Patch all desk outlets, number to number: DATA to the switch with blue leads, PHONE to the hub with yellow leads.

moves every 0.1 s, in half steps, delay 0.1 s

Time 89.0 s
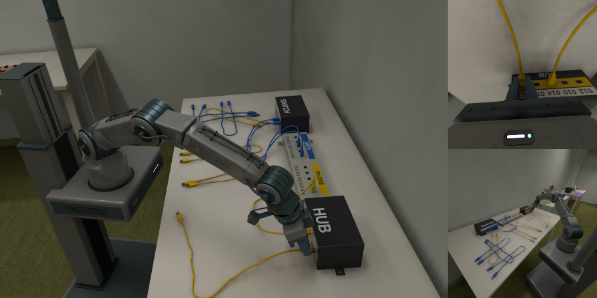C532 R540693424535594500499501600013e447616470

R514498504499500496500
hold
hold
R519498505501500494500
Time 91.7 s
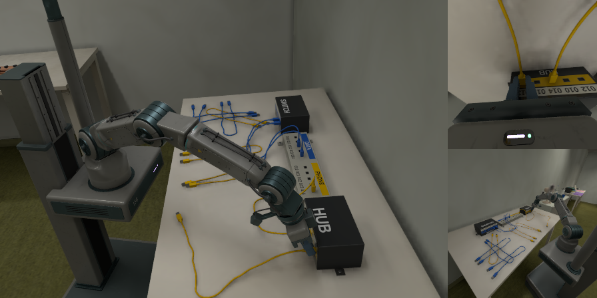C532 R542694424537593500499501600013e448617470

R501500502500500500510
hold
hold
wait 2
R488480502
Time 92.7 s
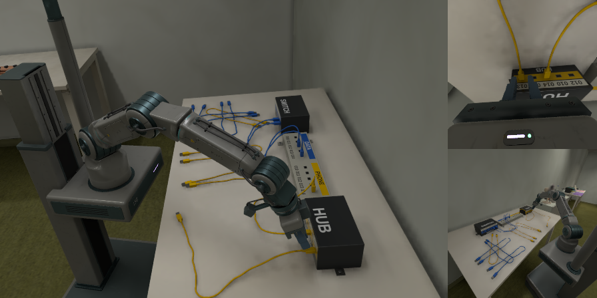C532 R536685425536593499500501600023e443608472

R386478560505536535500
R388494562509542542500
R392498561513546547500
R396500560517548546500
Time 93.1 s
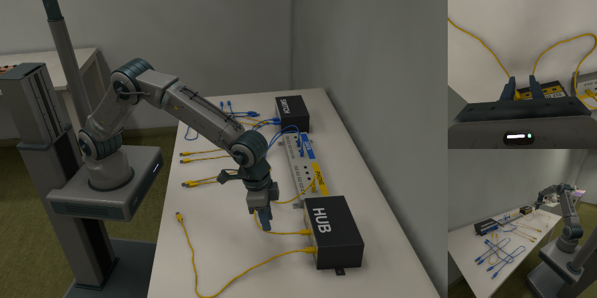C532 R513679437513599497523500597030e436591484

R398500559521546545500
R401500556526546544500
R403500555527546542500
R402500558529546538500
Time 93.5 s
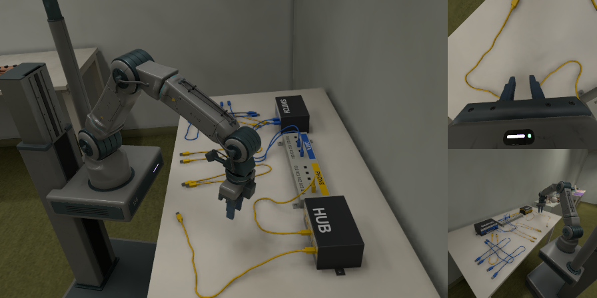C532 R491679450482598513555499584030e435588489

R398500559534548534500
R394506560537548532500
R392516561539546528500
R404532556536540522500
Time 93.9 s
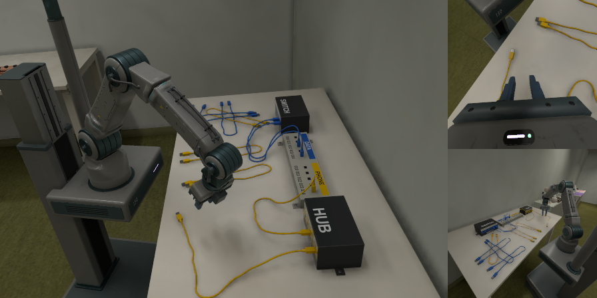C532 R470680462468584544580499560030e431586487

R425548544530532517500
R449554529522520511500
R468548518511510504500
R483532511504504502500
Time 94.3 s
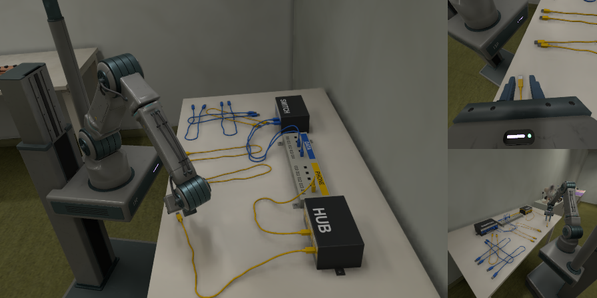C532 R453689471471568568592499540030e428588481

hold
hold
hold
hold
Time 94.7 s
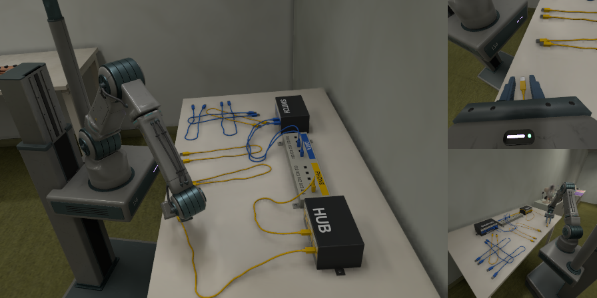C532 R451693473472566569593499538030e429589480

R499504498
R499522498498500501500
R499540498498502501500
R500540500
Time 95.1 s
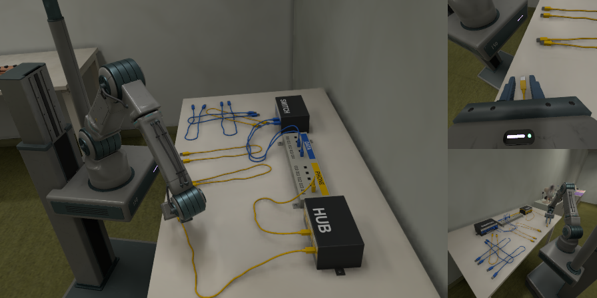C532 R451695473472567569593500538030e429590479

R499530498
R500520500
R500512500
R500504500
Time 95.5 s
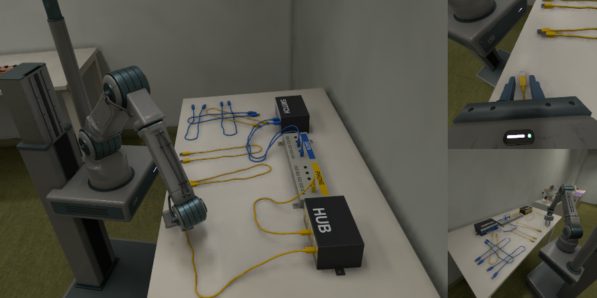C532 R451702473472567569593500537030e432594476

R500500500498500501470
hold
hold
hold
